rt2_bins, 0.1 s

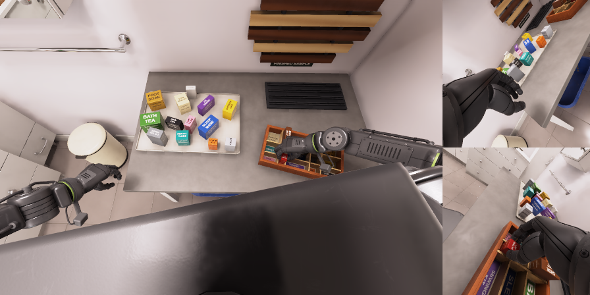R 313 -288 71, -3 4 -100, 50 87 2, 16, tips 12 24 105, 20 52 106, 5 54 105, -8 36 47, -18 35 43. L 323 284 140, 8 -6 -99, -78 61 -10, 12, tips 13 -26 105, 20 -52 105, 6 -51 105, -9 -34 56, -18 -33 50. Base. Head -12 66. Camera 110 -12 728, 40 -8 -91, -20 -98 0

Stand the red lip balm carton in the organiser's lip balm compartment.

0 128 128 128 128 128 128 251 128 128 128 128 128 128 128 128 128 128 128 128 128 128 128 128 128 128 128 128 128 217 128 128 128 128 128 128 128 128 128 128 128 128 128 128 128 128 128 128 128 128
